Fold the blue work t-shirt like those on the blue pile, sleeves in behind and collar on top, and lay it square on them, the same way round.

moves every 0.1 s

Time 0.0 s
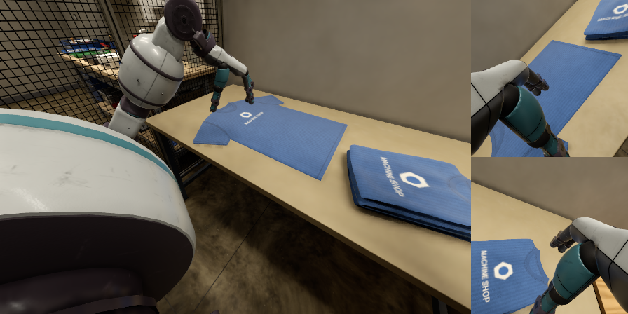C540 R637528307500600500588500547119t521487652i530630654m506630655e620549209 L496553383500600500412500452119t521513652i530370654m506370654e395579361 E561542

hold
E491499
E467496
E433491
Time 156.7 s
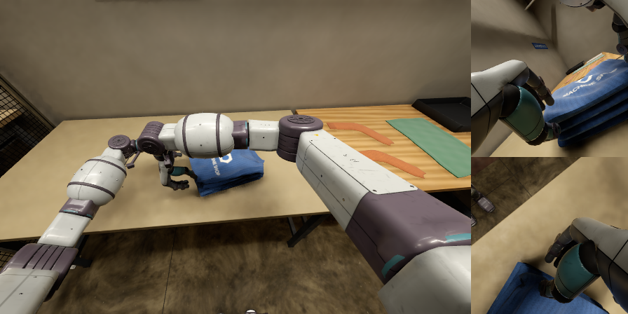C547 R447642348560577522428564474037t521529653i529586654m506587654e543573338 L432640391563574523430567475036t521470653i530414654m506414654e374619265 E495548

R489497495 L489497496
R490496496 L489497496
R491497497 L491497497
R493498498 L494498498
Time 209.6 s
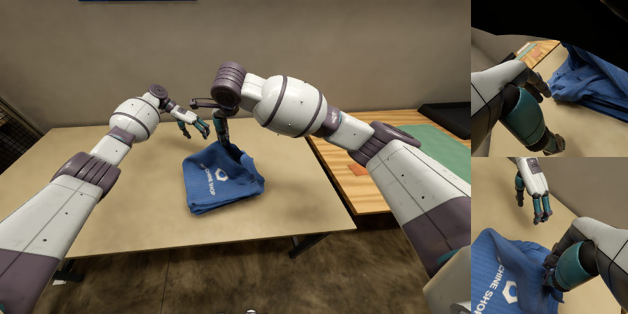C547 R486602369504598480481520596000t521544654i530563655m504564655e597573328 L451633410524597497406524526077t522491653i530393655m506394654e397587313 E495548

L528503493495511497500t500489500i500510500m500510500
L528503493496510497500t500490500i500511500m500510500
L528505491497509497500t500492500i500505500m500505500
L526508490498508498500t500498500i500504500m500504500
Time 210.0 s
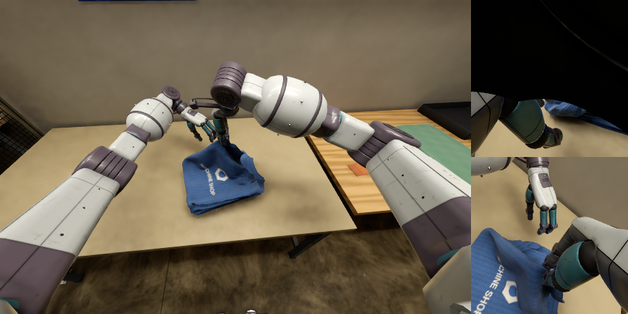C547 R486602369504598480481521596000t521544654i530563655m504564655e597573328 L462634406528595489412530538055t522479653i530404655m506404654e408586318 E495548

L525509488498507498500t500498500
L523510488498506498500t500496500i500505500m500503500
L520511488499506498500t499500500i500501500m500501500
L515509491499505498500t499500500
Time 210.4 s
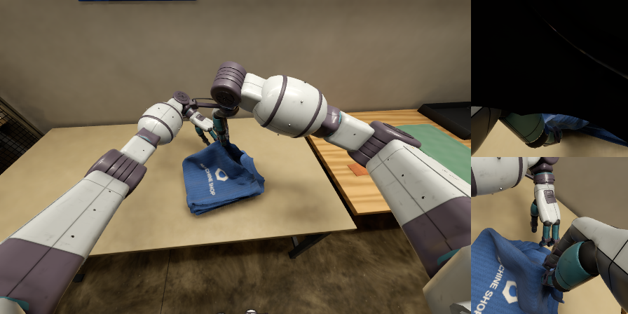C547 R486602369504598480481520596000t521544654i530563655m504564655e597573328 L471638401529594485417533545051t521478653i529407655m506406654e413590318 E495548

L510506494t500501500m500499500
L505503497
L502501499500501500500
Le499497502
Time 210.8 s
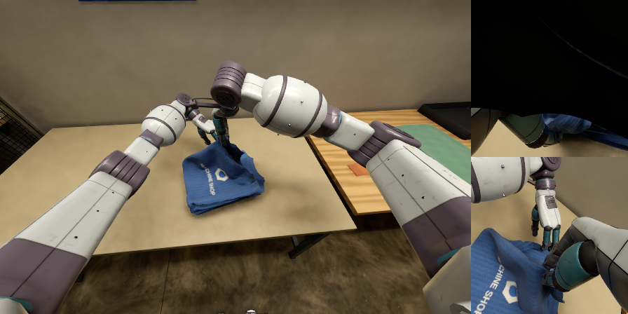C547 R486602369504598480481520596000t521544654i530563655m504564655e598573328 L474640400530594483418534546052t521478653i530406655m506406654e415591318 E495548

hold
hold
hold
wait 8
L500501500
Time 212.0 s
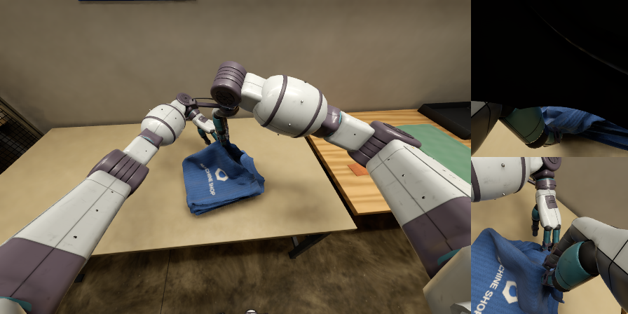C547 R486601369504598480481520596000t521544654i530563655m504564655e597573328 L474639399530594483418534546052t521478653i530406655m506406654e415590318 E495548

L500503500
L500506500
L501507499
L501506499
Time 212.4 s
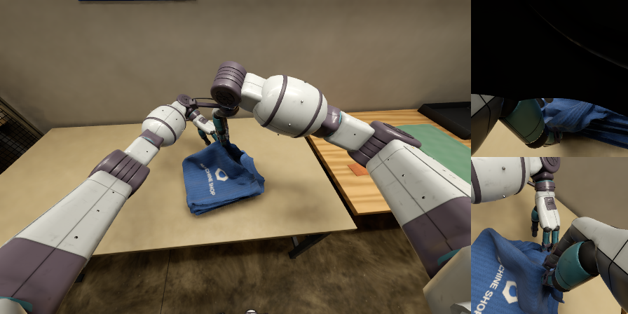C547 R486601369504598480481520596000t521544654i530563655m504564655e597573328 L474641399530594483418534546052t521478653i530406655m506406654e415591318 E495548

L500506500
L500506500
L501506499
L501505499
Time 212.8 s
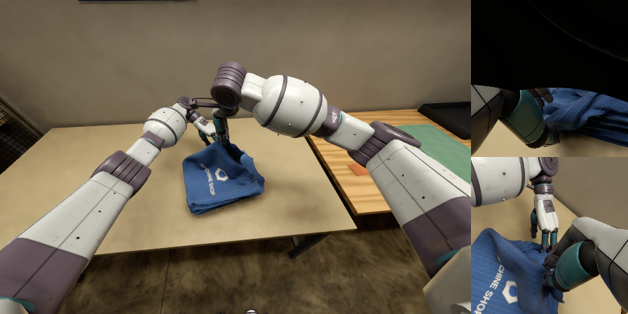C547 R486601369504598480481520596000t521544654i530563655m504564655e597573328 L474644399530594483418534546052t521478653i530406655m506406654e416591318 E495548

L501505500
L501506500500499500500
L501506500
L500506499
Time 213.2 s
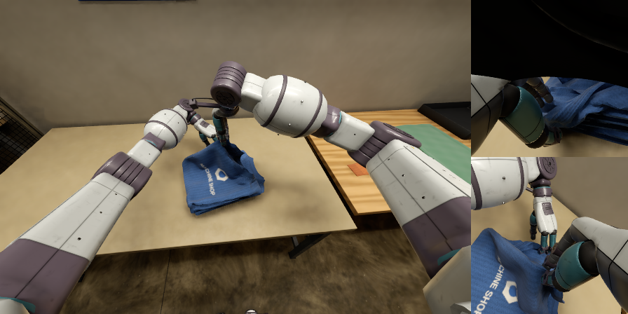C547 R486601369504598480481520596000t521544654i530563655m504564655e597573328 L474646399530594483418534546052t521478653i530406655m506406654e417592318 E495548

L501505499
L501506499
L501505500
L500503500
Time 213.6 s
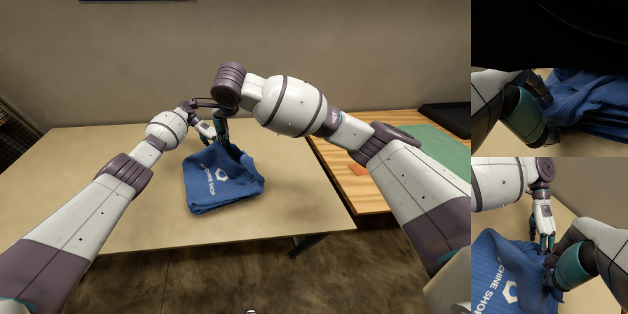C547 R486601369504598480481520596000t521544654i530563655m504564655e597573328 L475649399530594483418534546052t521478653i530406655m506406654e417593318 E495548

hold
L500500500
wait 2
L501500500t500497500i500503500m500503500
Lt500495500i500505500m500505500
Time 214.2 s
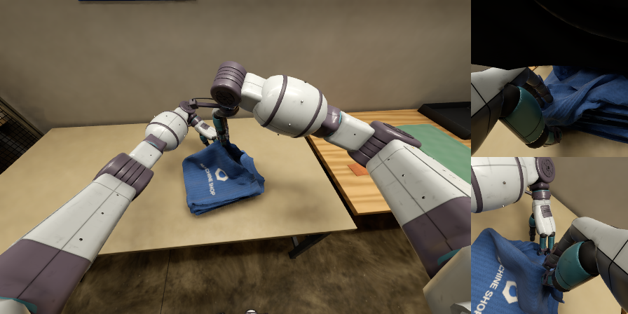C547 R486601369504598480481520596000t521544654i530563655m504564655e597573328 L475649399530594483418534546051t521478653i530407655m506406654e418593318 E495548

L501500499t500495500i500505500m500505500
L501499499t500495500i500505500m500505500
L501499499t500496500i500506500m500505500
L501500500t500496500i500506500m500505500
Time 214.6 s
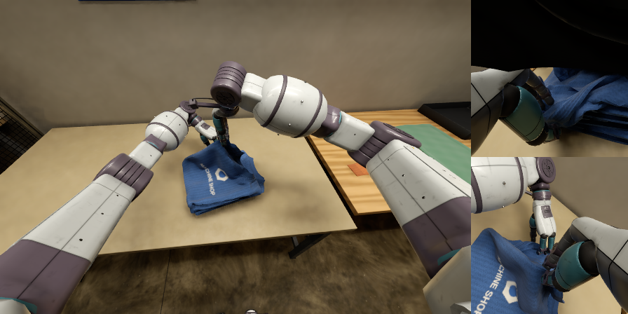C547 R486601369504598480481520596000t521544654i530563655m504564655e597573328 L475649398530594484418534546038t521472653i529413655m506413654e417593317 E495548

L502500500t500496500i500506500m500505500
L502500499t500495500i500506500m500505500
L501500499t500495500i500507500m500505500
Lt500495500i500507500m500505500
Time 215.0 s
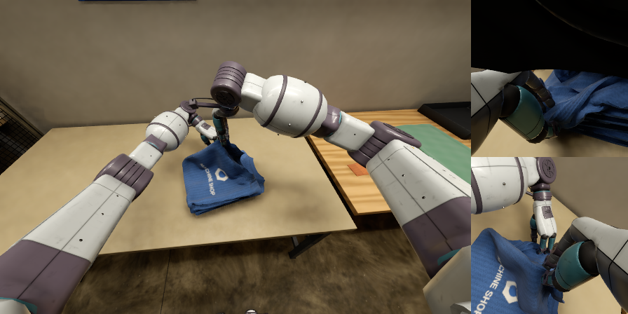C547 R486601369504598480481520596000t521544654i530563655m504564655e597573328 L476648398530594483418534546027t522466653i529419655m506419654e417594317 E495548

L501501500t500495500i500508499m500505500
L501501499t500495500i500504499m500505500
L501501499t500495500m500505500
L501501500t500495500m500505500
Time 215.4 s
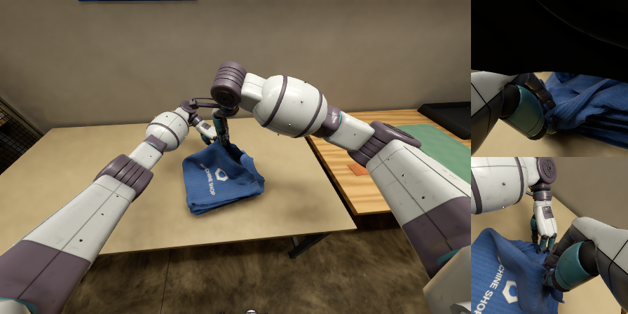C547 R486601369504598480481520596000t521544654i530563655m504564655e597573328 L476648398530594483418534546016t522460654i529422655m506426654e417594317 E495548

Lt500495500m500505500
Lt500495500m500505500
Lt499495500m500505500
L500501500t499495500m500505500
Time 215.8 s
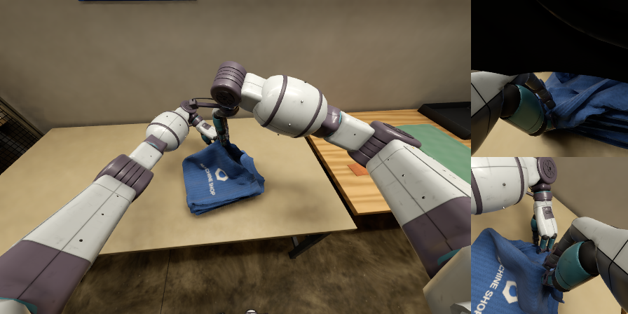C547 R486601369504598480481520596000t521544654i530563655m504564655e597573328 L477648398530594483418534546007t522455654i530422655m506432655e417594317 E495548

Lt500494500m500505500
Lt500494500m500505500
Lt500493499m500505499
Lt500495498i500504499m500502498
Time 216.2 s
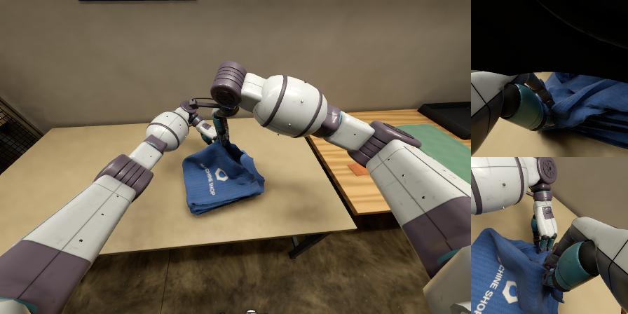C547 R486601369504598480481520596000t521544654i530563655m504564655e597573328 L477648398530594483418534546000t522450654i530423655m506435655e417594317 E495548

Lt500492497i500506499m500503498
Lt500489496i500509498m500505498
Lt500489497
Lt500490497
hold
Lm501505497
Lt500487495i500509497m501506496
L500502500500500500500t501477490i500516494m501510495
Lt502470485i499521491m501513493
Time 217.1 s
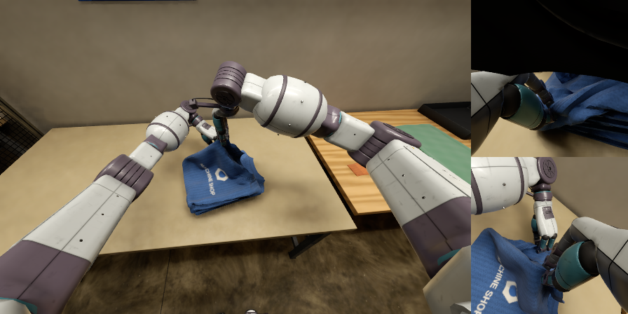C547 R486601369504598480481520596000t521544654i530563655m504564655e597573328 L477648398530594483418534546000t523445653i530426655m505436655e417594317 E495548

Lt502470486
hold
Lt503470486
L500501500
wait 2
L500499500
L501497500
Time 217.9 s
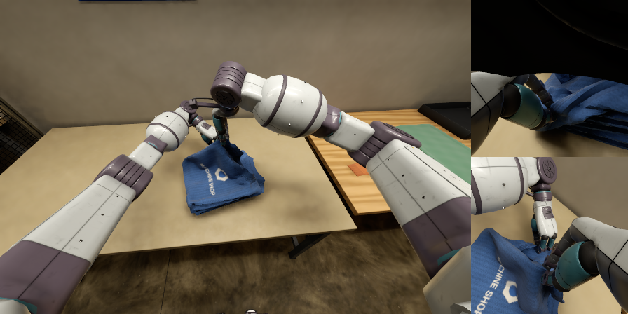C547 R486601369504598480481520596000t521544654i530563655m504564655e597573328 L477648398530594483418534546000t522445653i529425654m504437654e417594317 E495548

L502494499
L503490499
L504489498
L505491497
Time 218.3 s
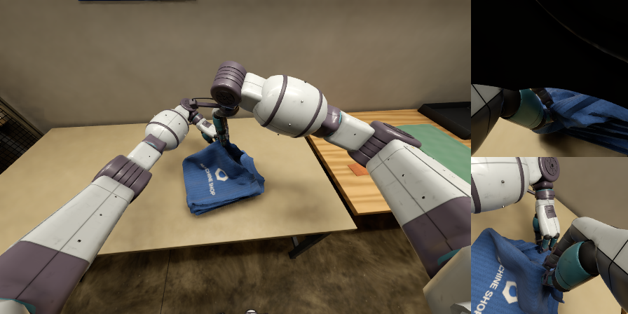C547 R486601369504598480481520596000t521544654i530563655m504564655e597573328 L478645397530594483418534546000t522445653i529425654m504437654e416594316 E495548

L506493496
L506493495
L507493494e494501497
L508495492
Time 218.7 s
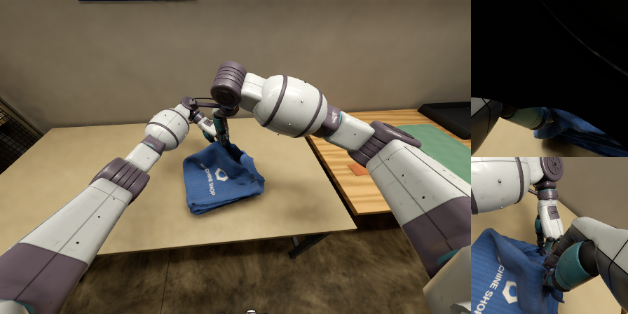C547 R486601369504598480481521596000t521544654i530563655m504564655e597573328 L480641395530594484418534546000t522445653i529425654m504437654e414595315 E495548

L506497494
L504499495
hold
L501500500
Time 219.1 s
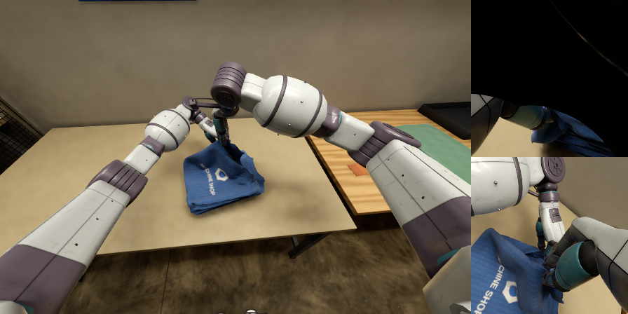C547 R486602369504598480481520596000t521544654i530563655m504564655e597573328 L482640393530594484418534546000t522445653i529425654m504437654e413597314 E495548

hold
hold
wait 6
L501500498
L503499497
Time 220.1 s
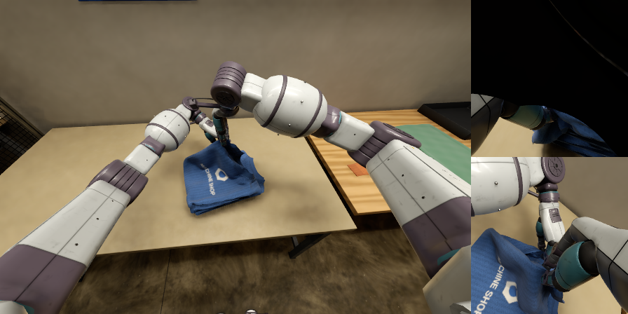C547 R486602369504598480481520596000t521544654i530563655m504564655e597573328 L482641393530594483418534546000t522445653i529425654m504437654e413597314 E495548

L505498495500499500500
L506498493500497500500
L507499490500496500500
L508499489500496500500
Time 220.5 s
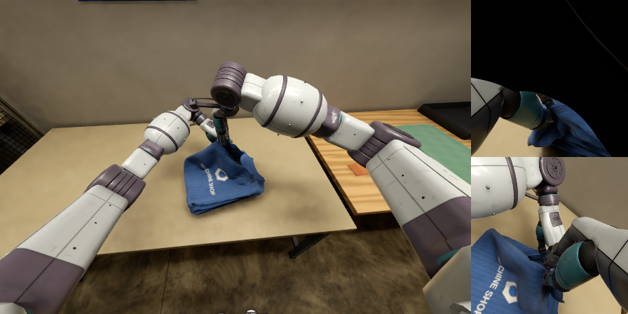C547 R486602369504598480481521596000t521544654i530563655m504564655e597573328 L485640390530594485416534543000t522445653i529425654m504437654e410600311 E495548

L508500489500497500500
L507501490500497499500
L507503490500497499500
L506505489499497500500
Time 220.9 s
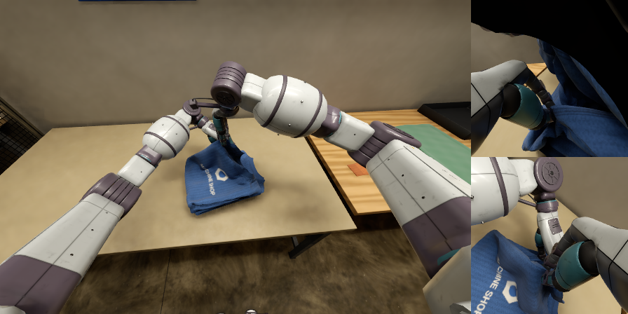C547 R486602369504598480481520596000t521544654i530563655m504564655e597573328 L488640386531594486415534539000t522445653i529425654m504437654e407604307 E495548

L506506490500497500500
L505507491500497499500
L503506493500497499500
L501504496
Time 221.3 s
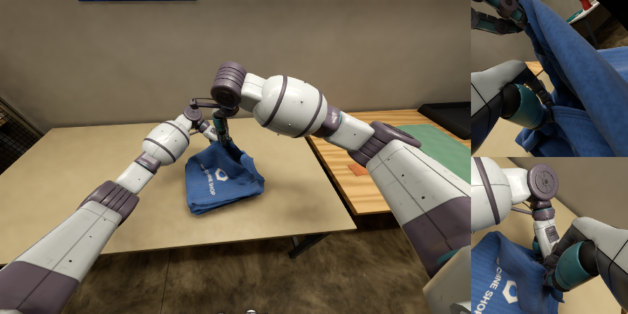C547 R486602369504598480481520596000t521544654i530563655m504564655e597573328 L490643382532594488413534535000t522445653i529425654m504437654e405608303 E495548

L501502498
hold
hold
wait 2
L498500501
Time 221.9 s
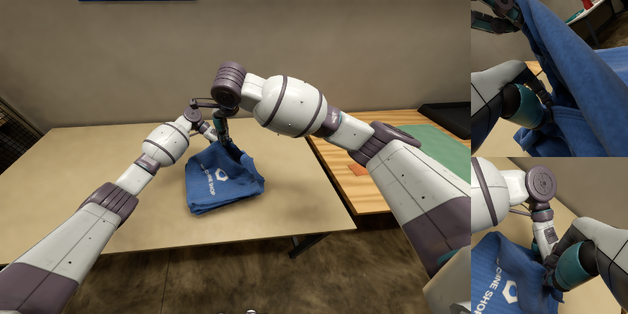C547 R486602369504598480481520596000t521544654i530563655m504564655e597573328 L491643382532594488413534535000t522445653i529425654m504437654e405609302 E495548

L496500502
L493501503
L491502503
L490502503
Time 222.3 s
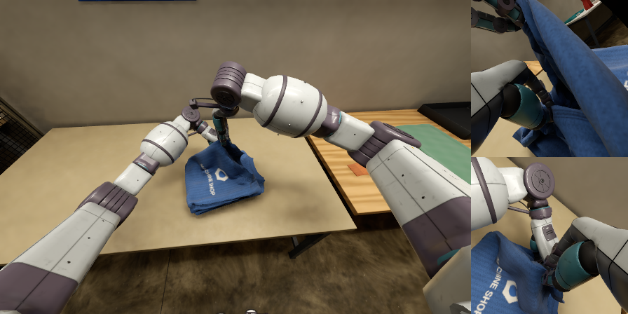C547 R486602369504598480481520596000t521544654i530563655m504564655e597573328 L488644383532594488413534535000t522445653i529425654m504437654e404608302 E495548

L490503503500499500500
L490504503
L490505502
L493503502
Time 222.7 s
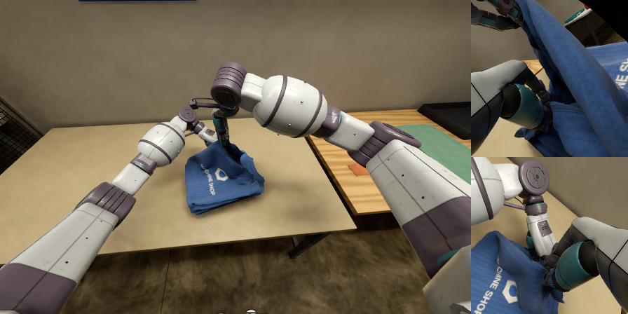C547 R486602369504598480481520596000t521544654i530563655m504564655e597573328 L484645384532594488413535534000t522445653i529425654m504437654e403608302 E495548

L495503501
hold
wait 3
Lt502479490i501517494m502506496
Lt500499497i501506498m502495499
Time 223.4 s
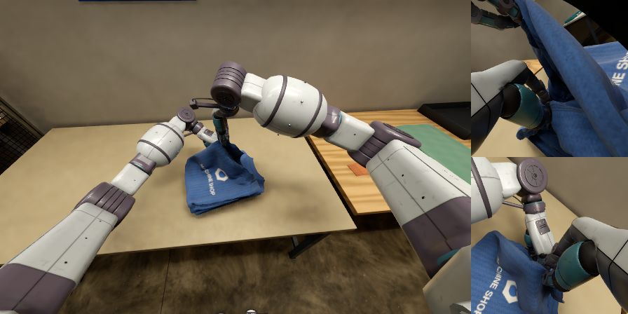C547 R486602369504598480481520596000t521544654i530563655m504564655e597573328 L483645384532594488413534534000t523445652i529425654m504437654e402608302 E495548

Lt499516501i501497500m501486500
Lt498520501i500494500m501485500
Lt499521502i500493501m501486501
Lt499520502m501494501
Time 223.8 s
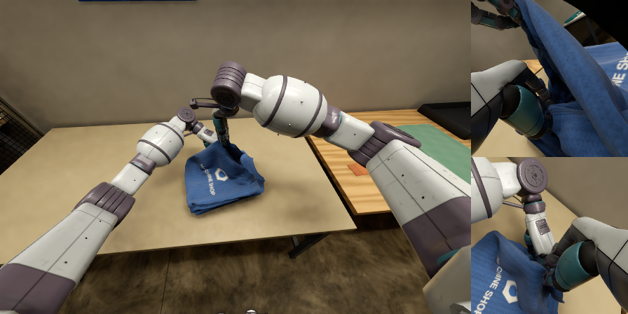C547 R486602369504598480481520596000t521544654i530563655m504564655e597573329 L483645384532594488412534534015t522456651i530420654m506421654e402608302 E495548

Lt499518502i500499500
Lt499517502
Lt500516503
Lt500508502i500502500m500501500
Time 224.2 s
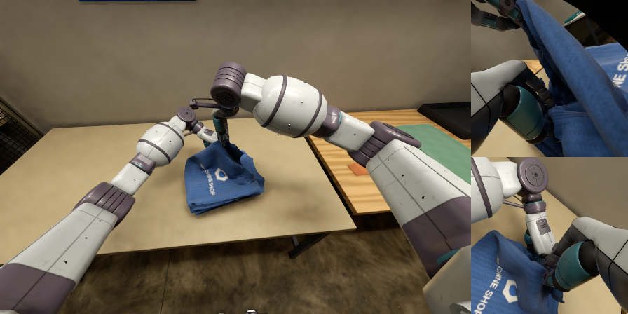C547 R486602369504598480481520596000t521544654i530563655m504564655e597573329 L483645384532594488412534534022t521462651i530420655m506419655e402608302 E495548

L498503501t500499501i500504499m500502499
L498502501t501493499i500507498m500504498
L499500500t501493499i500507498
L500498500t501497500i500503500m500502500
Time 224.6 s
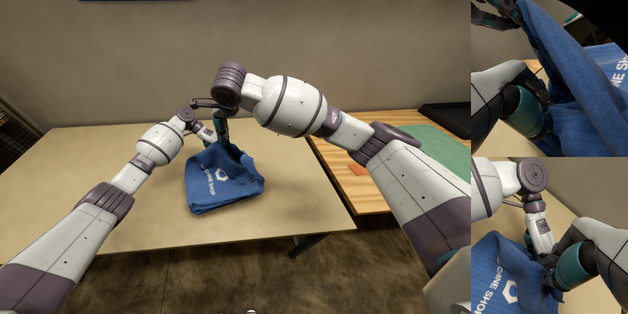C547 R486602369504598480481521596000t521544654i530563655m504564655e598573328 L482645384532594488412534534010t522455651i530427653m506423653e402608302 E495548

Lt500501501i500500501
L500498500t500503501
Lt500503501m500501500e498497502
L500500500t500503501i500499500
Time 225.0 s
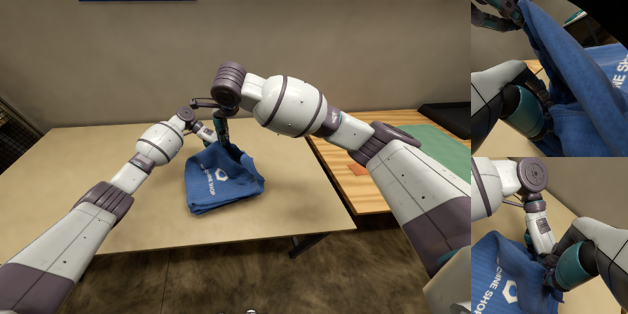C547 R486602369504598480481520596000t521544654i530563655m504564655e597573328 L482644384532594488412534534012t522458652i530426654m506424654e402607302 E495548

Lt500503501
Lm500500501
Lt500502501
Li500499501
L500499500
L500496500
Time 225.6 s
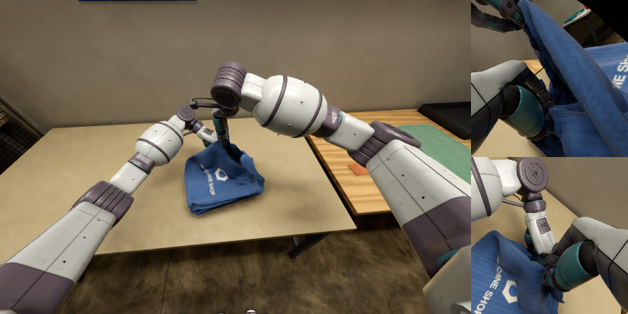C547 R486602369504598480481520596000t521544654i530563655m504564655e597573328 L483644384532594488412534534016t522460653i530424655m506424654e402607302 E495548

L500491501i500501500m500501500
L499486503i500499500m500499500
L498482505t500504500i500496500m500496500
L497479507499500501500i500495500
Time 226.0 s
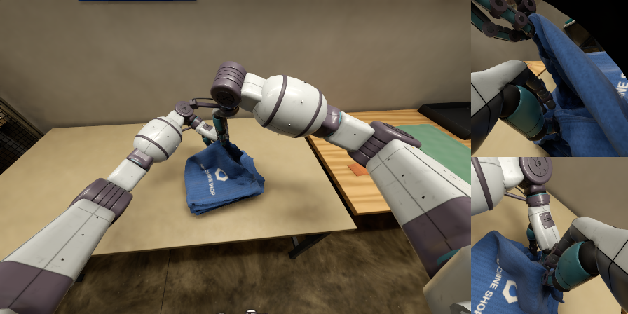C547 R486602369504598480481520596000t521544654i530563655m504564655e597573328 L482638386532594488412534534020t522462653i530422655m506422654e401605304 E495548

L495479511500499502500
L491481515501498503500
L485484518501497503500m500499500
L480486520501496504500
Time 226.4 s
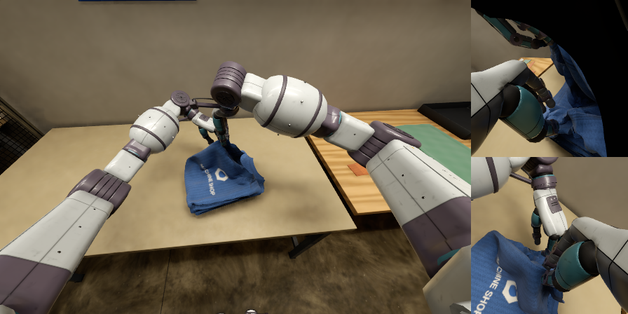C547 R486602369504598480481520596000t521544654i530563655m504564655e597573328 L478631391529595489410531532024t521464653i530420655m506420655e401599308 E495548

L478492519501496504500
L478496517501496503500
L477499515501496502500
L477499515501496503500
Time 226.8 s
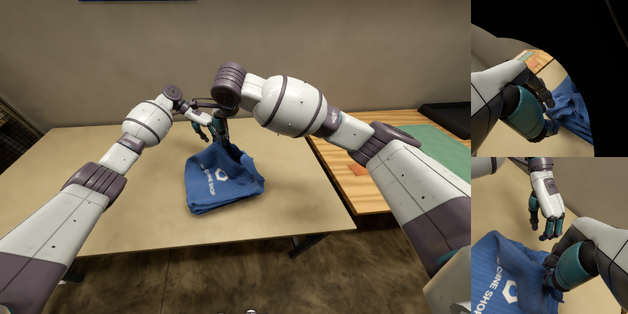C547 R486602369504598480481520596000t521544654i530563655m504564655e597573328 L467628400525596492407526526024t521464653i530420655m506420655e400594310 E495548

L476500514501497503500e493488504
L476500513501497502500e493487504
L475500513501497502500
L475499512501497502500
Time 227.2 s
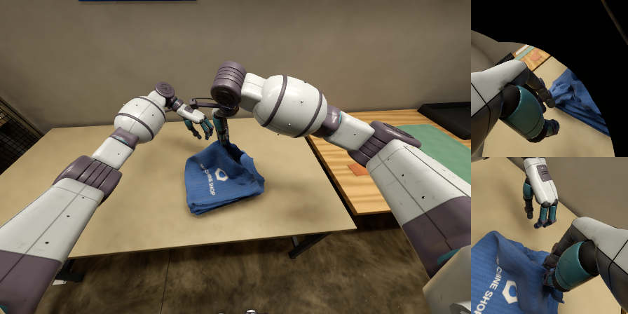C547 R486602369504598480481520596000t521544654i530563655m504564655e597573328 L457629406522597494405523522024t521464653i530420655m506420655e397589312 E495548

L477500510501497502500
L481500507501498502500
L487500505500498502500
L492500503
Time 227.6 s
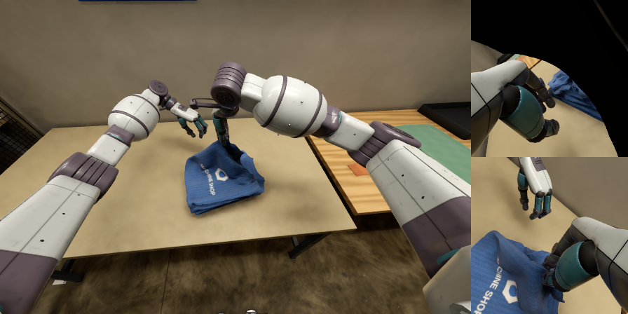C547 R486602369504598480481520596000t521544654i530563655m504564655e598573328 L450629409520598495404521519024t521464653i530420655m506420655e396587313 E495548

L496500501
hold
hold
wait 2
L502500500t500503500i500497500m500497500
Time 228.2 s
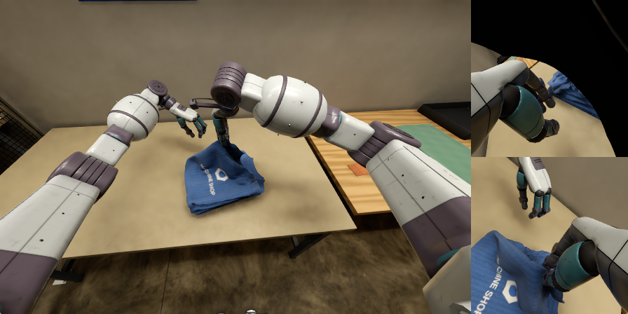C547 R486602369504598480481520596000t521544654i530563655m504564655e597573328 L449629409520598495404521519024t521464653i530419655m506419655e396586313 E495548

L505500499t500507500i500494500m500493500
L510500498500501499500t500510500i500491500m500491500
L514500497t500508500i500492500m500492500
L519501496500501499500
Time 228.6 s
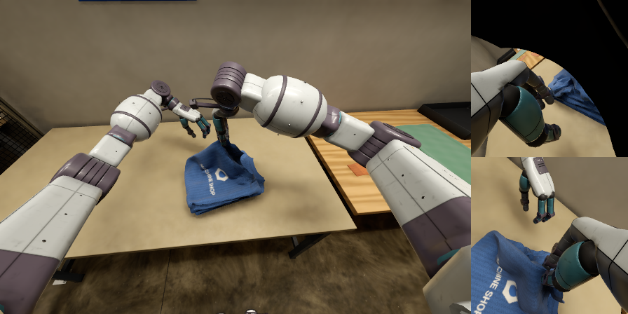C547 R486602369504598480481520596000t521544654i530563655m504564655e597573328 L454628408521598495404522520044t521474653i530410655m506410655e397587313 E495548

L523502495500501499500
L525503494500502498500
L525503494500502498500
L525503493500502498500
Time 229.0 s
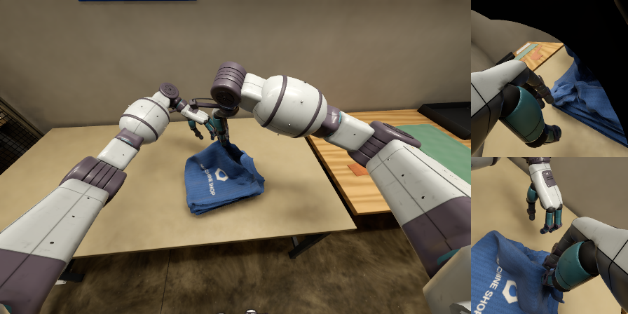C547 R486602369504598480481521596000t521544654i530563655m504564655e597573328 L464630405523597494405524522046t521475653i530409655m506408655e400591312 E495548

L525504493500502498500e505507499
L524506493500501498500
L523507493500501498500
L524510492499502498500
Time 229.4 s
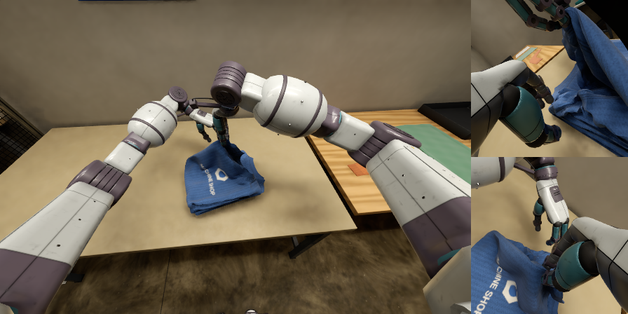C547 R486601369504598480481520596000t521544654i530563655m504564655e597573328 L474632402525597494407526524046t521475653i530409655m506408655e403594312 E495548

L525513491499502498500
L523517492500502498500
L517519494500502498500
L511520496
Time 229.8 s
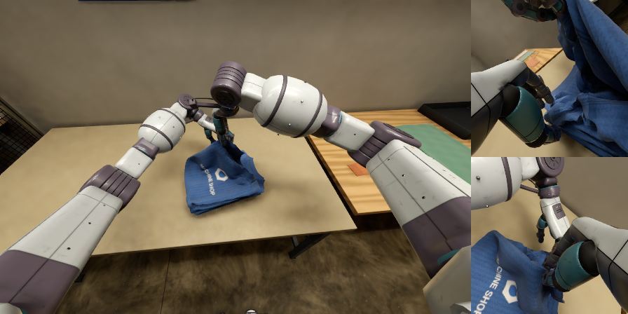C547 R486601369504598480481520596000t521544654i530563655m504564655e597573328 L483639399527596492408529527046t521475653i530409655m506408655e407599311 E495548

L506521497
L502520499
L501516500
L501511500
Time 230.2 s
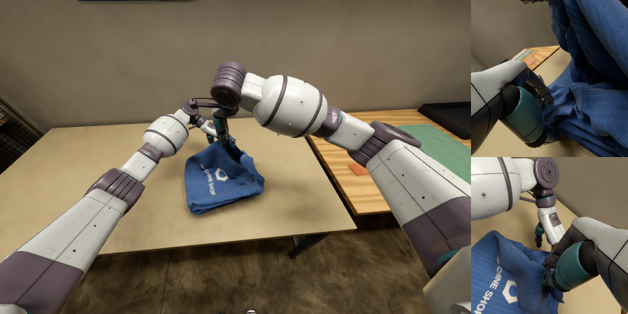C547 R486601369504598480481520596000t521544654i530563655m504564655e597573328 L484646398528596492408529527046t521475653i530409655m506408655e410601310 E495548

L501508499
hold
L500501500
hold
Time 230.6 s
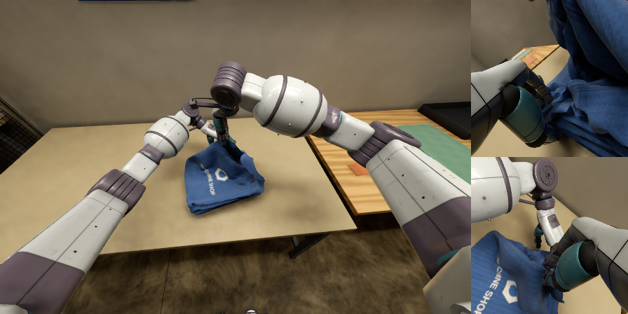C547 R486601369504598480481520596000t521544654i530563655m504564655e597573328 L484648398528596492408529527046t521475653i530409655m506408655e410602310 E495548

hold
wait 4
Lt500496500i500503500m500503500
L501500500t500494500i500505500m500505500
L502499499i500505500m500505500
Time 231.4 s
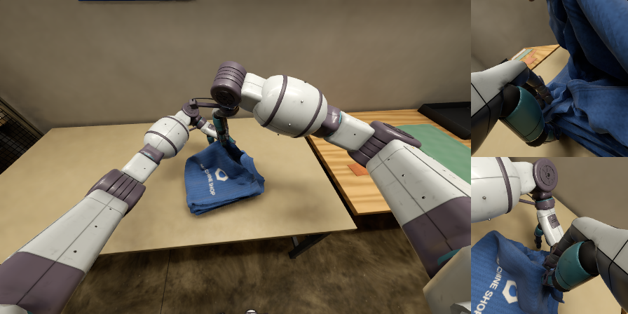C547 R486601369504598480481520596000t521544654i530563655m504564655e597573328 L484648398528596492408529527040t521472653i530411655m506411655e410602310 E495548

L502499499t500496500i500506500m500505500
Lt500496500i500506500m500505500
L501500500i500506500m500505500
L502500500t500496500i500506500m500505500
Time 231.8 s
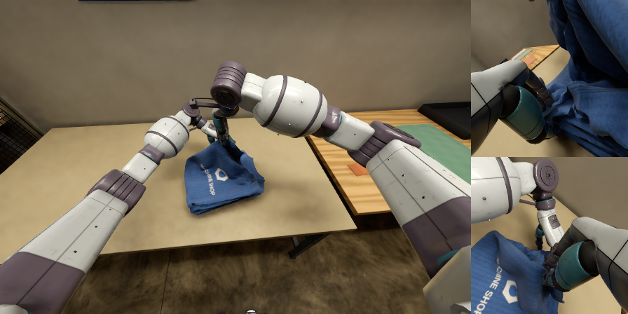C547 R486601369504598480481520596000t521544654i530563655m504564655e597573328 L485647398528596492408529527028t521467653i530418655m506418655e410602310 E495548

L502500499t500496500i500506500m500505500
L502499499t500496500i500506500m500505500
Lt500496500i500507500m500505500
L501500500t500496500i500507500m500505500
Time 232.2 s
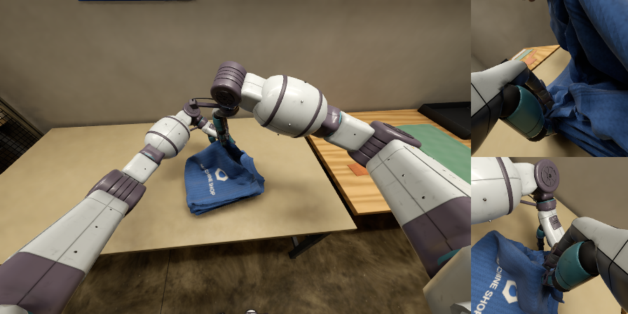C547 R486601369504598480481520596000t521544654i530563655m504564655e597573328 L486647398528596492408529527018t522462653i530425655m506424655e411602310 E495548

L501500500t500496500i500507499m500505500
L501500499t500496500i500509499m500506500
L501501499t500495500i500508499m500506500
L501501500t500495500i500507499m500506499
